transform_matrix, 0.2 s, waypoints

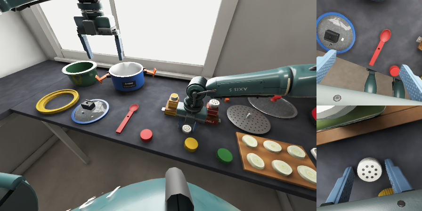R 447 -78 14, 0 0 -100, -18 -98 0, 54. L 540 263 280, 0 1 -100, 0 -100 -1, 110. Base. Camera 112 10 440, 73 9 -67, 12 -99 0
right matrix: 0.984 -0.178 -0.005 0.447 -0.178 -0.984 0.003 -0.078 -0.005 -0.002 -1.000 0.014; gripper: 0.054
left matrix: 1.000 0.001 0.005 0.540 0.001 -1.000 0.005 0.263 0.005 -0.005 -1.000 0.280; gripper: 0.110
base: 0.000 0.000 0.000

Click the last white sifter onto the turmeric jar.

right matrix: 0.984 -0.178 -0.005 0.447 -0.178 -0.984 0.003 -0.078 -0.005 -0.002 -1.000 0.015; gripper: 0.030
